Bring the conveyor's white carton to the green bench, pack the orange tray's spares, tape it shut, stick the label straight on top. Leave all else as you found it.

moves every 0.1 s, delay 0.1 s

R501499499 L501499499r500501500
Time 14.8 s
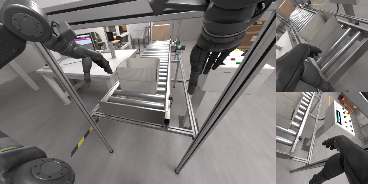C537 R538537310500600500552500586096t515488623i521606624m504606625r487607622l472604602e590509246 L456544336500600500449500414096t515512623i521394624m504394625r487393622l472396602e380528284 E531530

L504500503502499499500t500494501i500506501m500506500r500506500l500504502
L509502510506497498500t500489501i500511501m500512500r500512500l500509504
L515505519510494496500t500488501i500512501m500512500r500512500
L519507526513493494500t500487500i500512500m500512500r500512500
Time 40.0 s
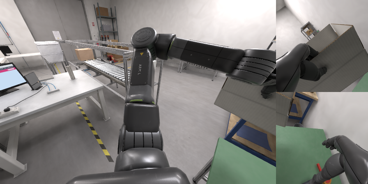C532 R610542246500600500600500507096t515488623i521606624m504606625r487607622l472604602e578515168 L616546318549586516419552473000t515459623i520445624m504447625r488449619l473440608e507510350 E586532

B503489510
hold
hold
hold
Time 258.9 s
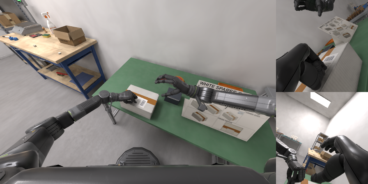C550 R531595336417552520454416530080t515499624i521594626m504594626r487595622l472595607e630557272 L497643346562578511424563487000t521456580i518456623m506456574r490460566l478461559e401604282 E499550

L523504487
L518502489i500499500
R500499499 L510493492i500498500
L501480495i499497500
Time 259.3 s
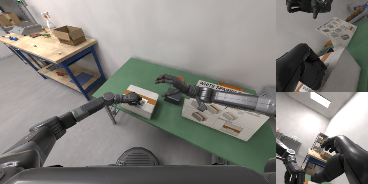C550 R531595336417552520454416530080t515499624i521594626m504594626r487595622l472595607e630557272 L505643341562578511423563487000t521457580i518456623m506456574r490460566l478461559e402604283 E499550

L486468498
L474461498i500499500e472475498
L465462497e468474493
L461464496e469475489
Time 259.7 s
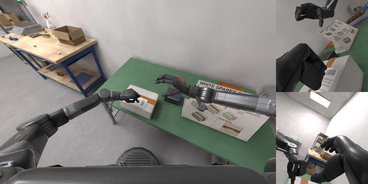C550 R531595336417552520455416530080t515499624i521594626m504594626r487595622l472595607e629557272 L498631341562578511423563487000t521457580i518455623m506456574r490460566l478461559e396599283 E499550

L459466497
L459466497
L460467497
L461468497
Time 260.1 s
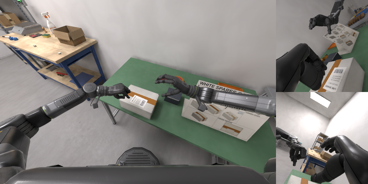C550 R531595336417552520454416530080t515499624i521594626m504594626r487595622l472596607e630557272 L481617340562578511423563487000t521457580i518455623m506456574r490460566l478461559e382588276 E499550

L466472497
L473477498e485483489
L485487498
hold
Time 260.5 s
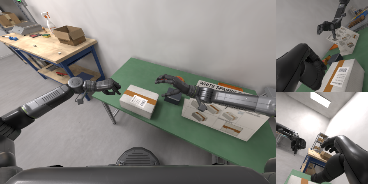C550 R531595336417552520454416530080t515499624i521594626m504594626r487595622l472595607e630557272 L471608339562578511423563487000t521457580i518455623m506456574r490460566l478461559e377583272 E499550

hold
L500499500
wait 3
E498500
E495500
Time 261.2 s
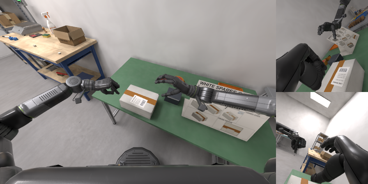C550 R531595336417552520454416530080t515499624i521594626m504594626r487595622l472595607e630557272 L470608339562578511423563487000t521457580i518455623m506456574r490460566l478461559e376581271 E499550

hold
hold
hold
hold
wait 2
